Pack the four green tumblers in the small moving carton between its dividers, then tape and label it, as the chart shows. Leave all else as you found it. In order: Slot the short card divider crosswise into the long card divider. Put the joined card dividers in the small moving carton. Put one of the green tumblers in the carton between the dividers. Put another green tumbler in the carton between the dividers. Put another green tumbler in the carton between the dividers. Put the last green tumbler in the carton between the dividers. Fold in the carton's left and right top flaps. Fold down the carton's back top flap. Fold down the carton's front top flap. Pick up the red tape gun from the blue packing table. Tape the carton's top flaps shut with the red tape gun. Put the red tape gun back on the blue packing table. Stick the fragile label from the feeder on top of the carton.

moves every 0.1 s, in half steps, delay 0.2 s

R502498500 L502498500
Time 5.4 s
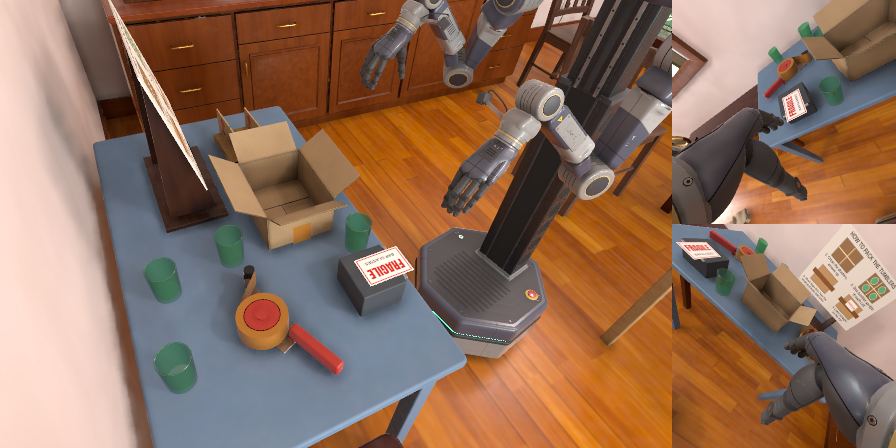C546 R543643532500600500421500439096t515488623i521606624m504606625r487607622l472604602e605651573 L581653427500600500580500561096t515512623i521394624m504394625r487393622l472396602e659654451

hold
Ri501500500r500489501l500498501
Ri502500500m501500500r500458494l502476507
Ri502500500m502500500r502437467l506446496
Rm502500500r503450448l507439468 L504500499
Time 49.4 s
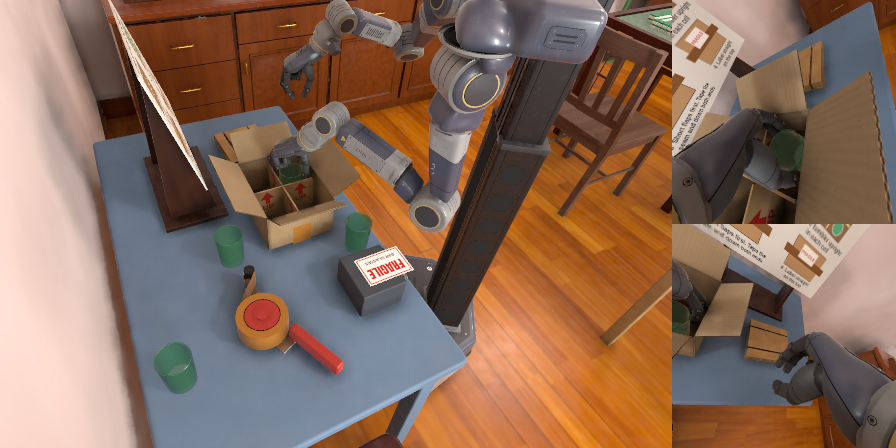C546 R481657531500600500401500488018t515531624i524564626m506563625r490540566l479539560e563636580 L480683474498600497589500453060t515492625i524416626m506417626r490458556l478458551e564658421

hold
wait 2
L502454498t500504500i500496500m500494500r500501501l500501501
L502408498t500509500i500490500m500489500r500503503
L502392498r500501506l501502505
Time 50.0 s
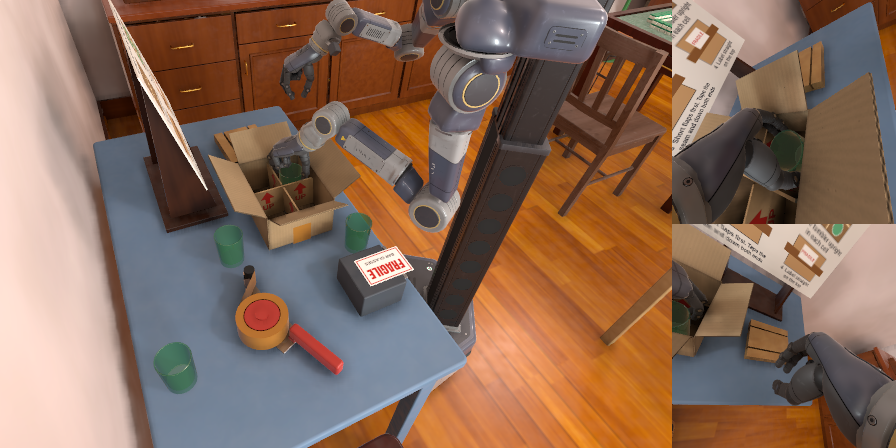C546 R481657531500600500401500488018t515531624i524564626m506563625r490540566l479539560e563636580 L480683474498600497589500453064t515494625i524414626m506415626r490458556l478458551e564658421

L501396494i499495500r500501505l501501504e402486481
L504418470500494500500
L506446442500488498500r500500502l501501503
L510472416500488498500r500500502
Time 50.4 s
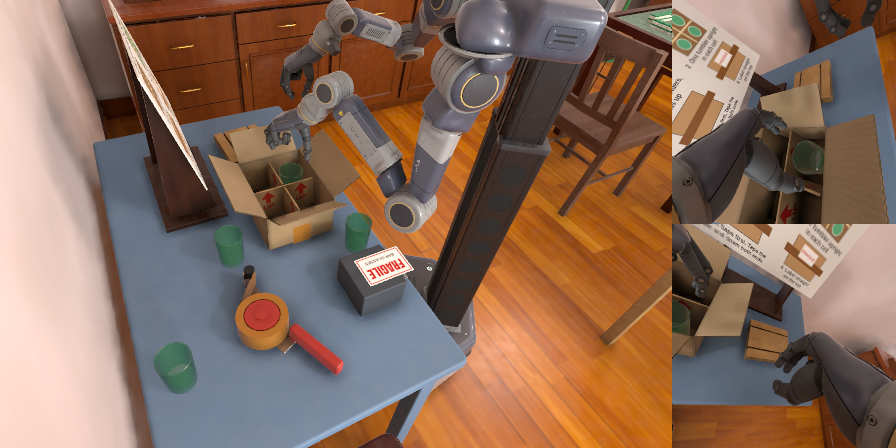C546 R481657531500600500401500488018t515531624i524564626m506563625r490540566l479539560e563636580 L480662474498600497589500453083t515502625i524404626m506404626r490460561l479460555e548657418

L511490398500490500500r500500502l500501503
L511498392502492500500r500500502
L509500391500492500500r500500502
L509500391500490500500l500499501
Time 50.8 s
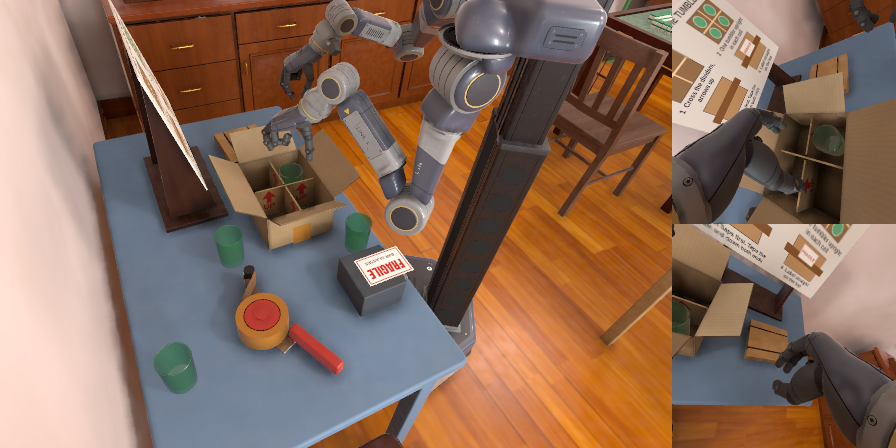C546 R481657531500600500401500488018t515531624i524564626m506563625r490540566l479539560e563636580 L482654457498600497592500461084t515503625i524404626m506404626r490460564l479461558e552658417

L509500391500492498500
L505500391500492498500
L498500391500492500500
L492500392500492500500
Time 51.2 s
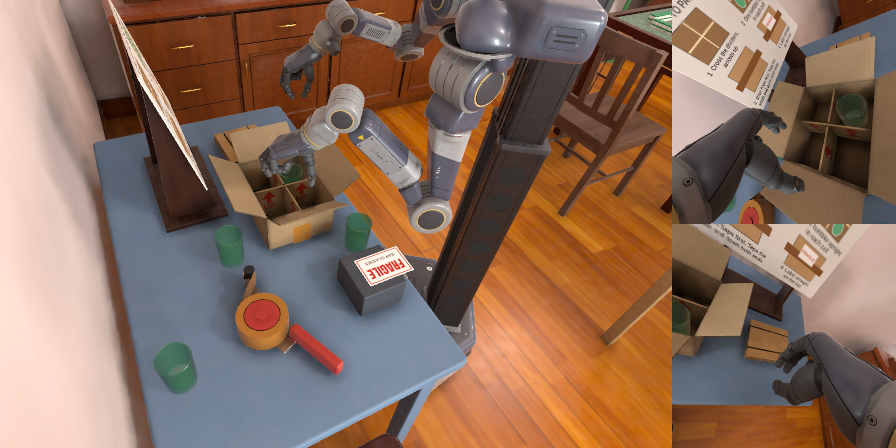C546 R481657531500600500401500488018t515531624i524564626m506563625r490540566l479539560e563636580 L483654433499600498594501467084t515503625i524404626m506404626r490460566l478461559e560658421

L486500393500492500500
L480500393500492500500
L473500396500494500500e465488445
L466498399500494500500
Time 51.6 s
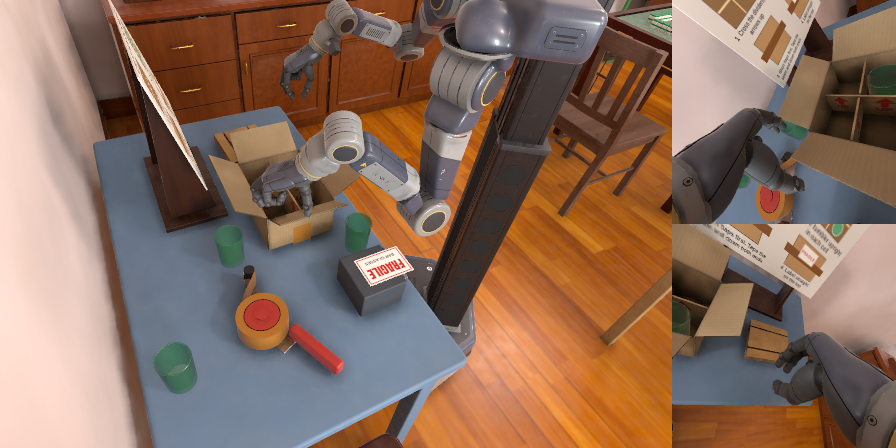C546 R481657531500600500401500488018t515531624i524564626m506563625r490540566l479539560e563636580 L482654409499600499596501473084t515503625i524404626m506404626r490460566l478461559e556658417

L459498401498494500500
L452498406498496500500
L446500409500496500500
L441500412500496502500
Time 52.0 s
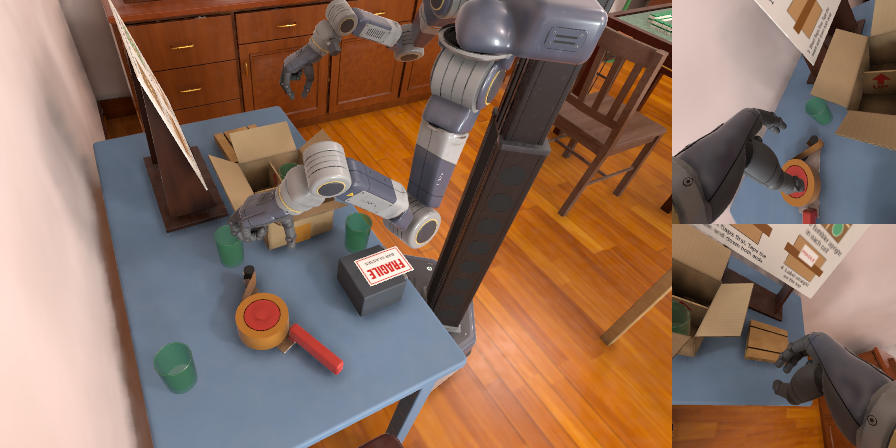C546 R481657531500600500401500488018t515531624i524564626m506563625r490540566l479539560e563636580 L474654386500600499597500477084t515503625i524404626m506404626r490460566l478461559e548655405

L438498415500496502500
R502498500 L436498417500496502500
L433498418498496502500
L433498418498496502500
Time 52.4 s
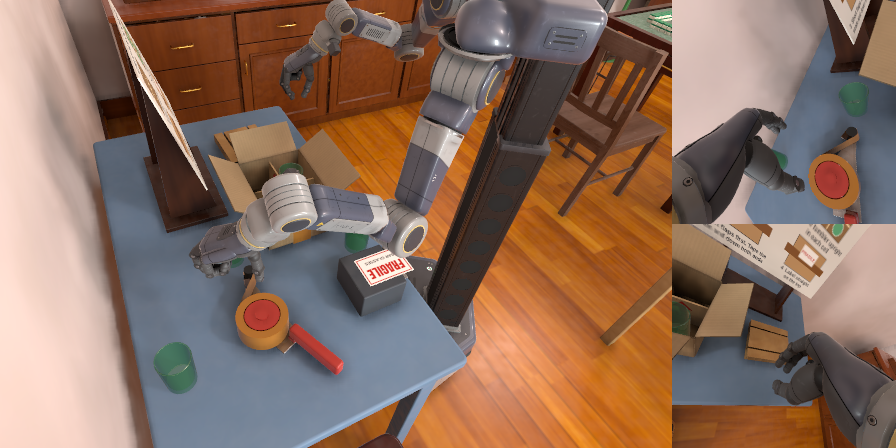C546 R481657531500600500401500488018t515531624i524564626m506563625r490540566l479539560e563636580 L461654366500600500598500480084t515503625i524404626m506404626r490460566l478461559e538647392

L433502420
L438518426500496502500
L448542438500494502500
L469572463498494500500
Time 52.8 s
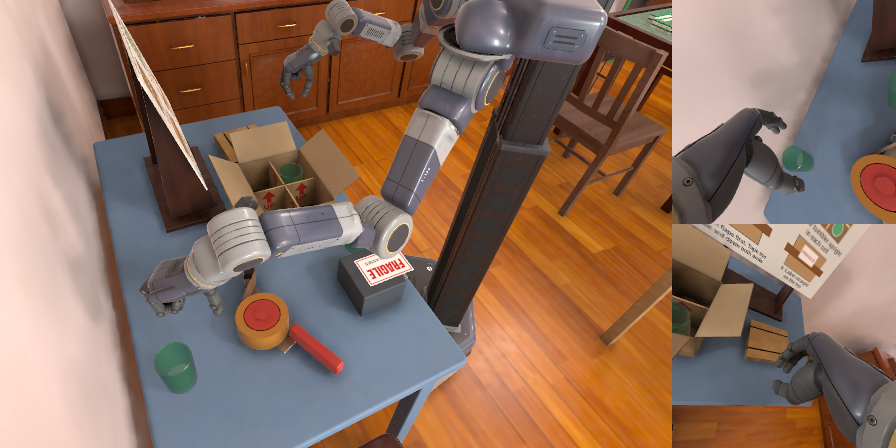C546 R481657531500600500401500488018t515531624i524564626m506563625r490540566l479539560e563636580 L446655348500600500598500482084t515503625i524404626m506404626r490460566l478461560e527635382

L490588488498494500500
L500562502498496502500
hold
hold
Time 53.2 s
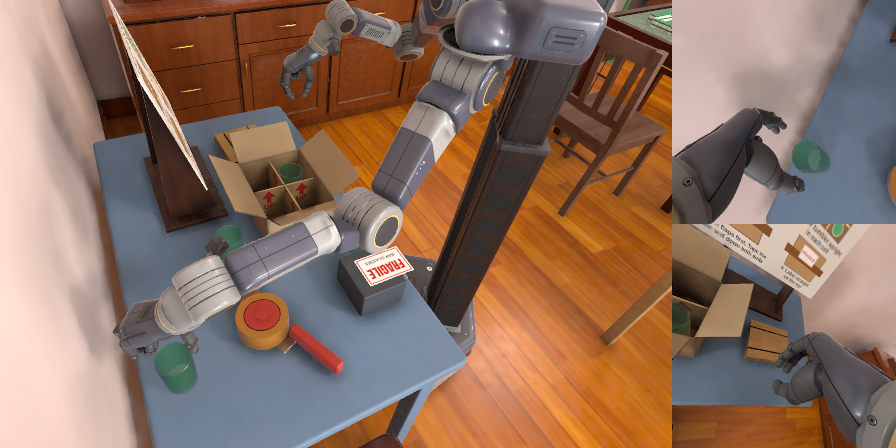C546 R481657531500600500401500488018t515531624i524564626m506563625r490540566l479539560e563636580 L438671338501600501599500486084t515503625i524404626m506404626r490460566l478461560e522630380

hold
hold
hold
L502498502
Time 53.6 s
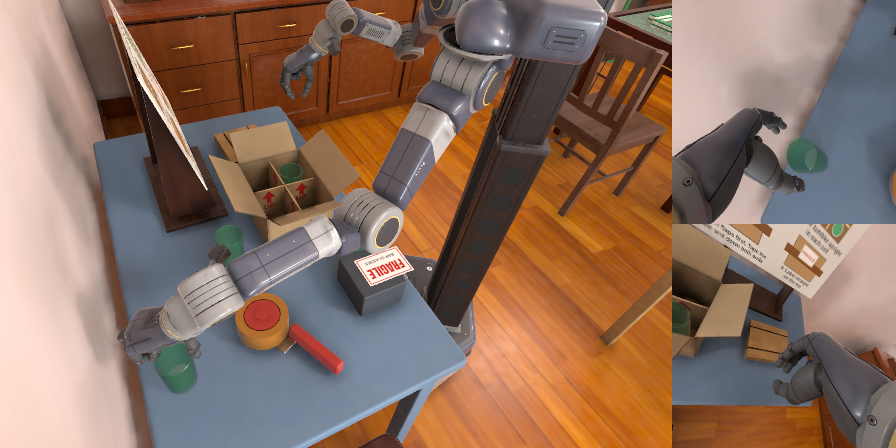C546 R481657531500600500401500488018t515531624i524564626m506563625r490540566l479539560e563636580 L438672339500600500599500487084t515503625i524404626m506404626r490460566l478461559e523630380

L501498504
hold
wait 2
L504526503
L505554505
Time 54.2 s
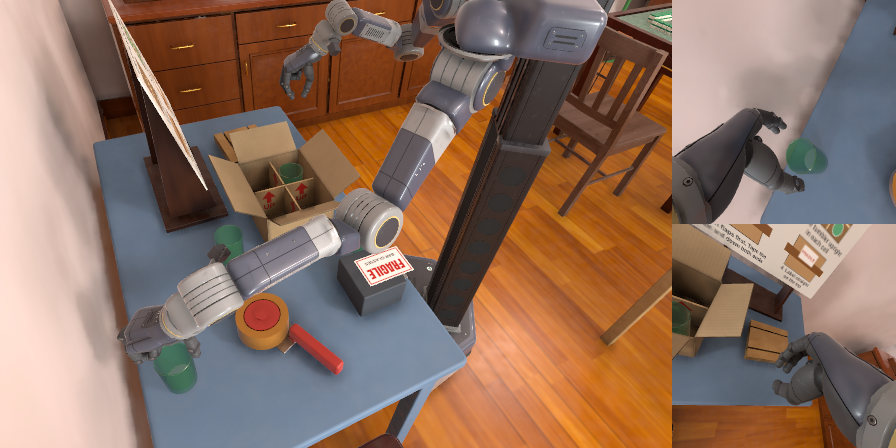C546 R481657531500600500401500488018t515531624i524564626m506563625r490540566l479539560e563636580 L438672339500600500599500487084t515503625i524404626m506404626r490460566l478461559e523630380

L505562507
L502554502
L502532500
hold
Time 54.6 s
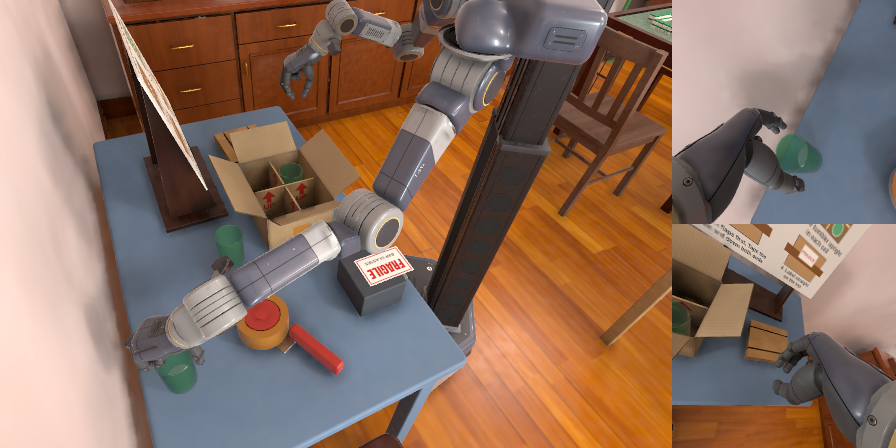C546 R481657531500600500401500488018t515531624i524564626m506563625r490540566l479539560e563636580 L438681340500600500599500487084t515503625i524404626m506404626r490460566l478461559e523632382

hold
hold
hold
Lt500497500i500503500m500504500
Lt500496500i500504500
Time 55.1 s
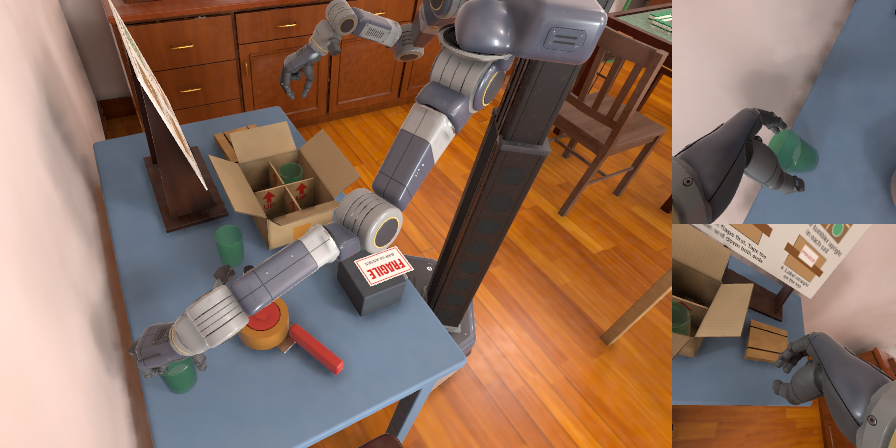C546 R481657531500600500401500488018t515531624i524564626m506563625r490540566l479539560e563636580 L438685340500600500599500487083t515503625i524404626m506404626r490460566l478461559e523632382

Lt500496500m500505500
Lt500496500i500504500m500505500
Lt500496500i500504500m500505500
Lt500496500i500504500m500505500
Lt500496500i500504500m500505500
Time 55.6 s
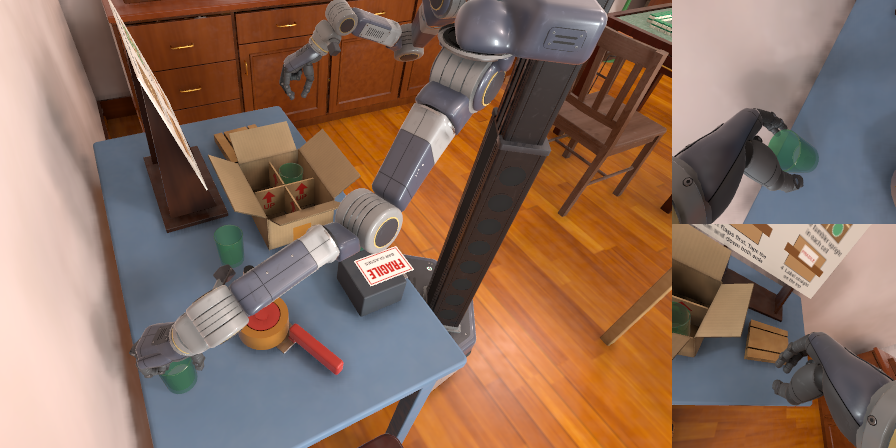C546 R481657531500600500401500488018t515531624i524564626m506563625r490540566l479539560e563636580 L438685340500600500599500487072t515497625i523409626m506411626r490460566l478461559e523632382

Lt500496500i500504500m500505500
Lt500496500i500504500m500500499
Lt500496500i500504500m500499500
Lt500496500i500504500
Lt500501500i500504500
